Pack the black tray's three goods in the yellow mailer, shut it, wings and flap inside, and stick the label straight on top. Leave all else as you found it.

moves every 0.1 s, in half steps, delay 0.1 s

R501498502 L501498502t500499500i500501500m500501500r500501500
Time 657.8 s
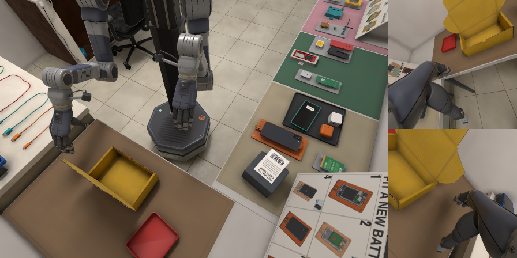C559 R380669343500600500476500403096t515488623i521606624m504606625r487607622l472604602e390665429 L484653358500600500524500597096t515512623i521394624m504394625r487393622l472396602e504670414

L510500503499496498500t500496501i500505501m500505500r500505500l500503502
L522504502499490496500t500495501i500506501r500505500
L544512502500478494500t500495501m500505500r500505500l500503502
L570518503501466491500t500493501i500503500m500500501l500502501
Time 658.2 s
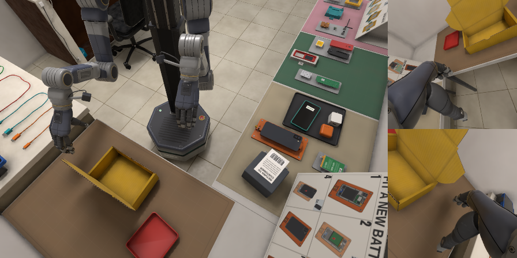C559 R381669343500600500476500403096t515488623i521606624m504606625r487607622l472604602e390665429 L487654358502600500518500598093t515508624i521400625m504398625r488398622l472398604e504670415

L587520502502458488500t500499500i500501500m500502500
L593522502500454485500i500499500
L596524503500454485500
R499500503 L596524503500454485500
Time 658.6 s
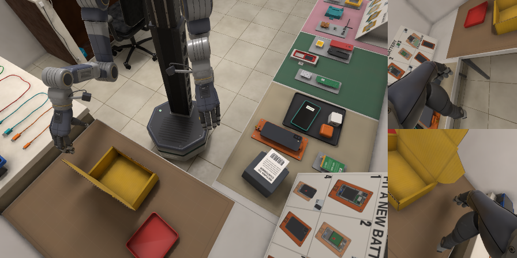C559 R381669343500600500476500403096t515488623i521606624m504606625r487607622l472604602e390665429 L507659358511599503486499599089t515505624i521401625m504401625r488400622l472400605e505672421

L592516511500452485500
L587504524500452485500
L580490540500454485500
L573478555500454485500
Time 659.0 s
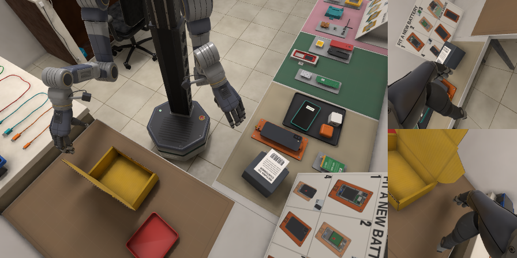C559 R380669343500600500476500403096t515488623i521606624m504606625r487607622l472604602e390665429 L525662361518598508455501589090t515506624i521400625m504401625r488400622l472400605e505673425

L570472563500452485500
L569468565500452485500
L569468567500454485500
L571468567500454485500
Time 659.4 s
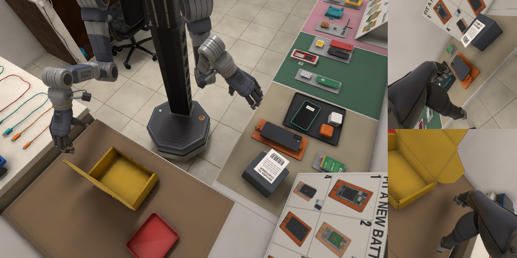C559 R380669343500600500476500403096t515488623i521606624m504606625r487607622l472604602e390665429 L543655376525595517424508564090t515506624i521400625m504401625r488400622l472400605e506673425

L571468567502452484500e506494478
L571468565503452486500e509492475
L568468564501454487500
L567470562500456485500
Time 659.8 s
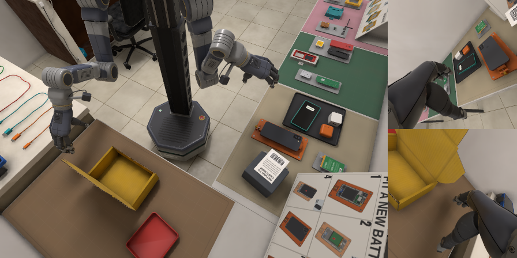C559 R380669343500600500476500403096t515488623i521606624m504606625r487607622l472604602e390665429 L559649390526592528407517533090t515506624i521400625m504401625r488400622l472400605e508672421

L554476550502464488500e509494479
L535484536502476493500e502494482
L518490519500488496500
hold
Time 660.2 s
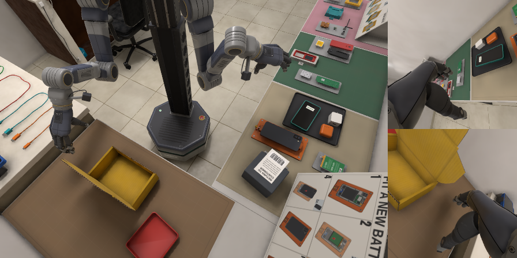C559 R381669343500600500476500403096t515488623i521606624m504606625r487607622l472604602e390665429 L570644400525590534403523511090t515506624i521400625m504401625r488400622l472400605e511670417

L501498502501500497500
hold
Lm500499500
L504504500498502501500t500501500i500499500r500499500
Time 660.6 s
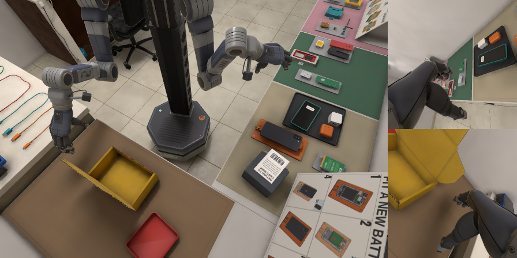C559 R381669343500600500476500403096t515488623i521606624m504606625r487607622l472604602e390665429 L570644400526590535404524510090t515506624i521400625m504401625r488400622l472400605e511670417

L514510497497506503500
L531524490495512509500
L550540485492518512500
L564548481490522513500
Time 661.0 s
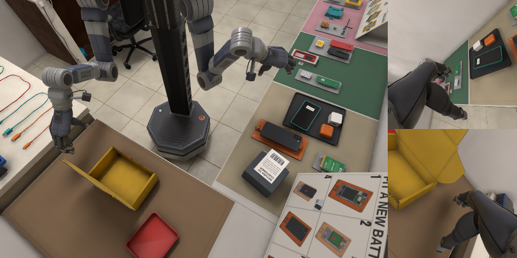C559 R380669343500600500476500403096t515488623i521606624m504606625r487607622l472604602e390665429 L575648398524592531403520516092t515507624i521399625m504400625r488399622l472400605e511670418

L571552479490524513500
L572554476488526513500
L572556476486526514500
L572556476488526513500
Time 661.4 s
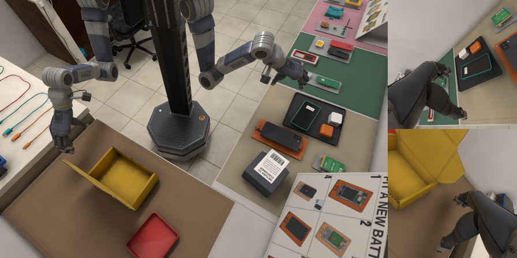C559 R381669343500600500476500403096t515488623i521606624m504606625r487607622l472604602e390665429 L591660392518596520406511532092t515507624i521399625m504400625r488399622l472400605e513670419

L574554475488526513500
L574554475488526513500
L572556476488526513500
L570554477488526513500
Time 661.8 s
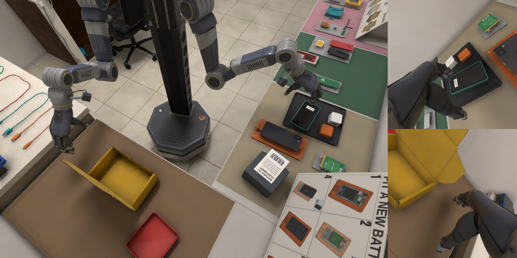C559 R381669343500600500476500403096t515488623i521606624m504606625r487607622l472604602e390665429 L607673386510599509413504550092t515507624i521399625m504400625r488399622l472400605e520668417

L568548477488524513500
L554538483491520510500
L535526491493514505500
L517512495
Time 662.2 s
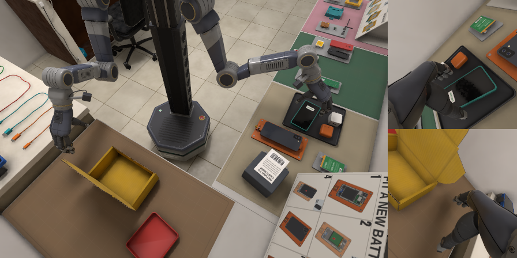C559 R381669343500600500476500403096t515488623i521606624m504606625r487607622l472604602e390665429 L619683381501600502422499562092t515507624i521399625m504400625r488399622l472400605e531662414

L506502498497502499500
hold
hold
L499498503500500500500
hold
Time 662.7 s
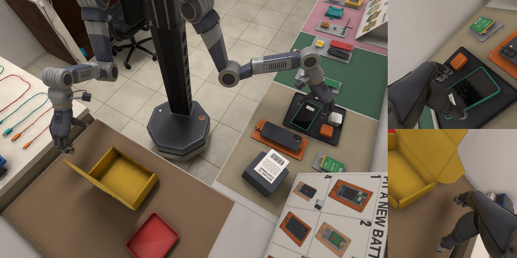C559 R381669343500600500476500403096t515488623i521606624m504606625r487607622l472604602e390665429 L621685380500600500424500565092t515507624i521399625m504400625r488399622l472400605e533661414

hold
L496504501
L493514498
L490524497500498500500
L490530497
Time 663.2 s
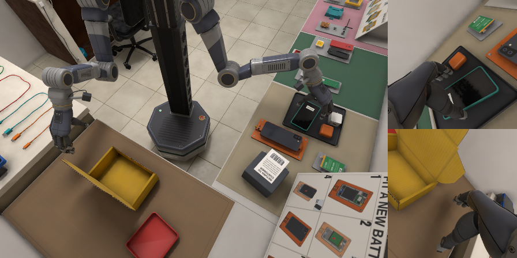C559 R381669343500600500476500403096t515488623i521606624m504606625r487607622l472604602e390665429 L621687380500600500423500564092t515507624i521399625m504400625r488399622l472400605e532662414

L495528498
L496524501
L497516503
L499508503
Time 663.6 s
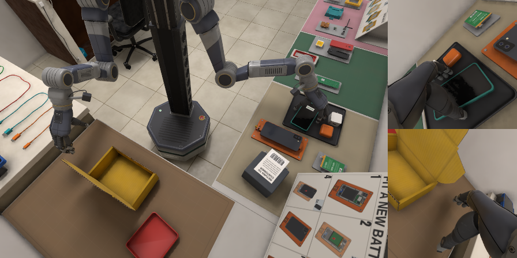C559 R381669343500600500476500403096t515488623i521606624m504606625r487607622l472604602e390665429 L619693379500600500423500564092t515507624i521399625m504400625r488399622l472400605e530664415

hold
Lm500499500
Lt500494500i500505500m500505500r500505500l500501501
Lt500487500i500512500m500512500r500512500l501506503
L499502503i500511500m500513500r500512500l501508504
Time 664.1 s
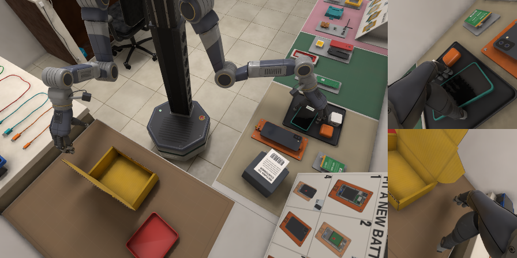C559 R381669343500600500476500403096t515488623i521606624m504606625r487607622l472604602e390665429 L620694379501600500423501564089t515505624i521401626m504401625r488401622l472400605e529664415

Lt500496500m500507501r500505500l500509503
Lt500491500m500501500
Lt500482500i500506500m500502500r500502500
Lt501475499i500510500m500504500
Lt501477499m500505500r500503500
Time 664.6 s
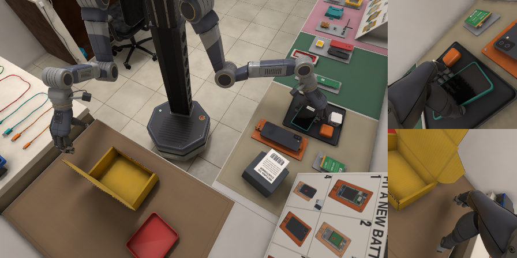C559 R381669343500600500476500403096t515488623i521606624m504606625r487607622l472604602e390665429 L620694379501600500423501564072t515497624i521410625m504409625r487410622l472411609e529664415

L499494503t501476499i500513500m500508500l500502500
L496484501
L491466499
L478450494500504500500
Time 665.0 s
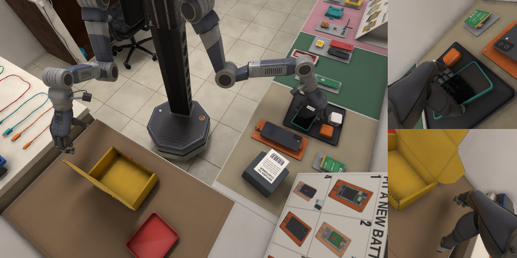C559 R381669343500600500476500403096t515488623i521606624m504606625r487607622l472604602e390665429 L619692379500600500423500564071t516496625i521410625m504410625r487410622l472413609e530664415

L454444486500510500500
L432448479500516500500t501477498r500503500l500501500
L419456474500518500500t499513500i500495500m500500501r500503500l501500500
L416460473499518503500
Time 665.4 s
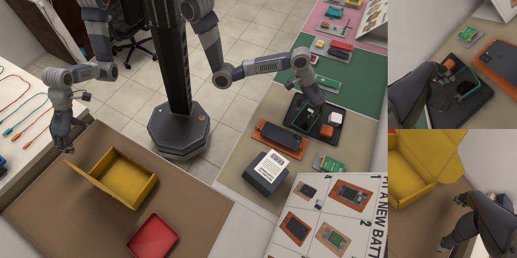C559 R381669343500600500476500403096t515488623i521606624m504606625r487607622l472604602e390665429 L610682376501600500428500569039t516474623i521422625m504417625r488413622l472414609e527665415

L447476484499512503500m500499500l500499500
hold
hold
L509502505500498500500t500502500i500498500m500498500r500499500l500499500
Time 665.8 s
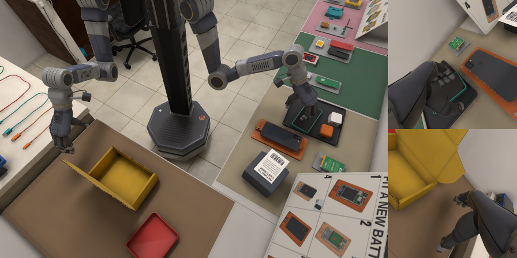C559 R381669343500600500476500403096t515488623i521606624m504606625r487607622l472604602e390665429 L599677372500600500434500575059t515490624i521416625m504416625r488415622l472413609e523666415

L520506507500496500500t500510500i500490500m500490500r500490500l501494499
L540514510500494500500t500514500i500486500m500486500r500487500l500491497
L556522512500492500500r500489500
L562526515500490500500l500495498
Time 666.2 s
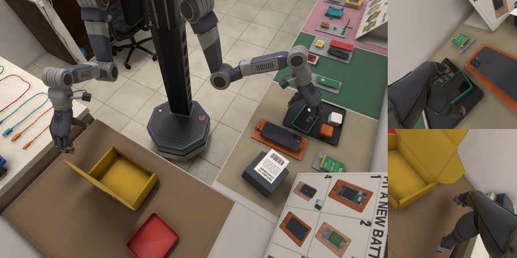C559 R381669343500600500476500403096t515488623i521606624m504606625r487607622l472604602e390665429 L604679373500600500432500573078t515499624i521406626m504406625r488406622l473406607e525665414

L559524513500488500500m500499500
L546516512499492498500
L527508509499496498500
L510502505
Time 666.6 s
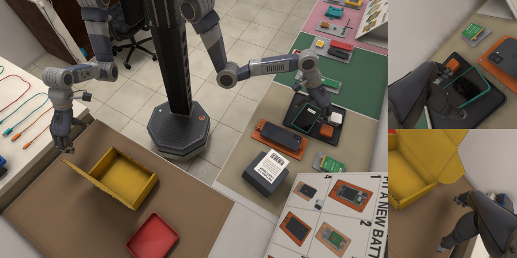C559 R381669343500600500476500403096t515488623i521606624m504606625r487607622l472604602e390665429 L617684375500600500427500568088t515505624i521402625m504402625r487401622l473402605e531662413

hold
hold
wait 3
L498498505
hold
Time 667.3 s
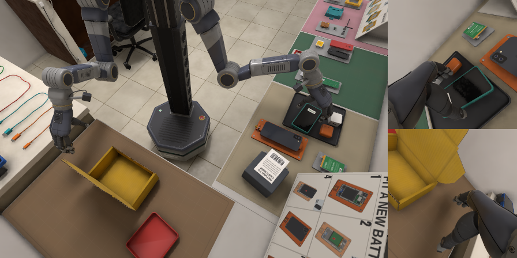C559 R381669343500600500476500403096t515488623i521606624m504606625r487607622l472604602e390665429 L618685376500600500426500568088t515505624i521402625m504402625r487401622l473402605e532661413

hold
hold
L501504502498498501500
L501510502497498503500
L501520502495498504500
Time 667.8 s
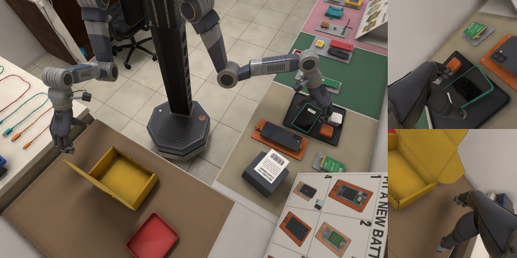C559 R381669343500600500476500403096t515488623i521606624m504606625r487607622l472604602e390665429 L618685376500600500426500567088t515505624i521402625m504402625r487401622l473402605e532662413

L503526501493498505500
L501526504495500504500
L501522504
L499516503
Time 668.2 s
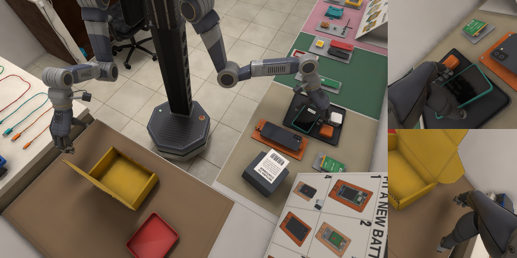C559 R381669343500600500476500403096t515488623i521606624m504606625r487607622l472604602e390665429 L619690376496600496425500567088t515505624i521402625m504402625r487401622l473402605e532662414

L499508503
hold
hold
Lt500494500i500504500m500504500r500503500l500503502
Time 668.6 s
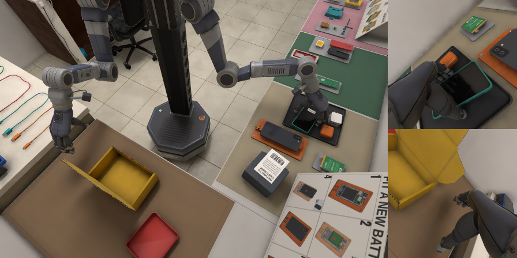C559 R381669343500600500476500403096t515488623i521606624m504606625r487607622l472604602e390665429 L619693376496600496425500567088t515505624i521402625m504402625r487401622l473402605e531662414

L498498501t500487500i500512500m500512500r500511500l500510504
Lt500487500i500512500m500512500r500511500
Lt500497500i499500500m500501500r500506500l500504501
Lt501486501i500503501m500499500r500501500
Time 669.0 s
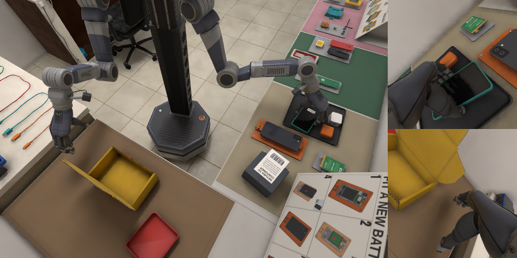C559 R381669343500600500476500403096t515488623i521606624m504606625r487607622l472604602e390665429 L619693376496600496425500567073t515498624i521410625m504410625r487410622l472411609e531662414

Lt501474499i500509501m500503500r500502500
Lt501470497i500514500m500507499l500499500
Lt501472497i500515500
Lt500471496i500517499m500510499l500502501
hold
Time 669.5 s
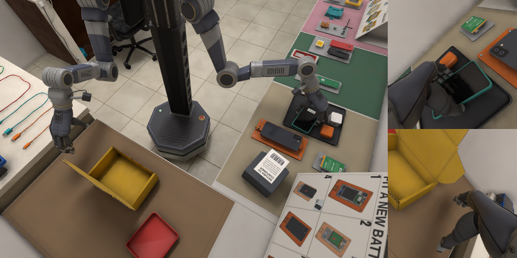C559 R381669343500600500476500403096t515488623i521606624m504606625r487607622l472604602e390665429 L619693376496600496425500567070t516494625i521408626m504408625r487409622l472409609e531662414

Lr501504500
L499496503
L499490503
L499482503
L496470500
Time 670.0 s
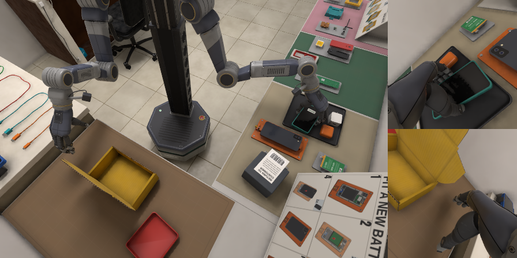C559 R381669343500600500476500403096t515488623i521606624m504606625r487607622l472604602e390665429 L619693376496600496425500567070t516494624i521409625m504409625r488409622l472412609e531662414

L487460499498502501500
L465458492498508501500
L441460482500512500500
L420466476502516499500
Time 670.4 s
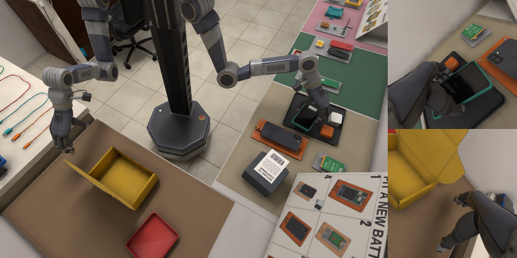C559 R381669343500600500476500403096t515488623i521606624m504606625r487607622l472604602e390665429 L615686375496600495427500569070t515494624i521409625m504409625r488409622l472412609e531662413

L408470474499520498500
L405470471500520500500
L403470471500520500500
L403470471500520500500
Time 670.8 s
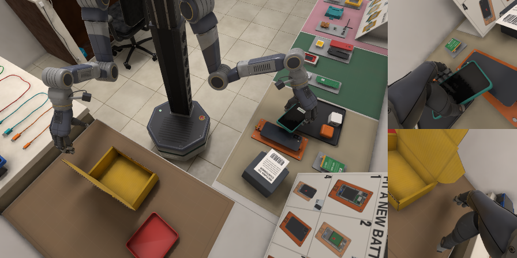C559 R381669343500600500476500403096t515488623i521606624m504606625r487607622l472604602e390665429 L596679368497600496437501578070t515494624i521409625m504409625r488409622l472412609e522667415

L402470470500520500500
L404470469500520500500
L403470471501522502500
L403470471501522502500
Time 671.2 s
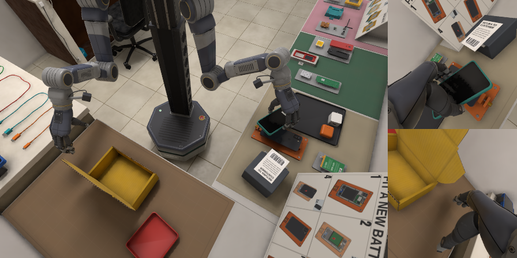C559 R381669343500600500476500403096t515488623i521606624m504606625r487607622l472604602e390665429 L575673361497600497450501586070t515494624i521409625m504409625r488409622l472412609e515670417

L404470469500520500500
L405470471500520500500
L403470471500520500500
L403470471500520500500
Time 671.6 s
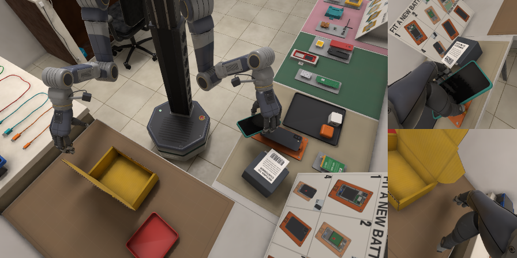C559 R381669343500600500476500403096t515488623i521606624m504606625r487607622l472604602e390665429 L554667354497600498464501593070t515494624i521409625m504409625r488409622l472412609e510670417

L405470471500520500500
L405470471500520500500
L405476471500520500500
L405488471498520501500
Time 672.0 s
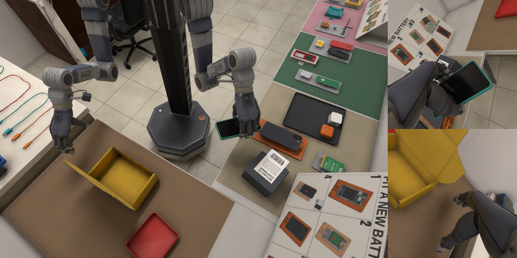C559 R381669343500600500476500403096t515488623i521606624m504606625r487607622l472604602e390665429 L532661347498600499479501598070t515494624i521409625m504409625r488409622l472412609e508670415

L402498470498520501500
L402506470500520500500
L402512470500520500500
L402514470500520500500
